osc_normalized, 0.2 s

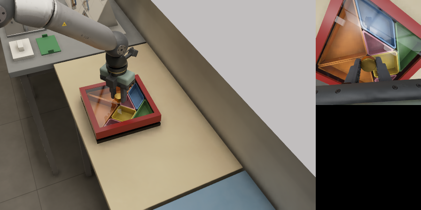R 614 101 78, 0 0 -100, 57 -82 0, 31. Camera 360 -664 853, 33 62 -71, 90 -43 5

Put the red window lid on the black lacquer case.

[0.001, 0.000, -0.046, 0.000, 0.000, 0.000, 0.62]
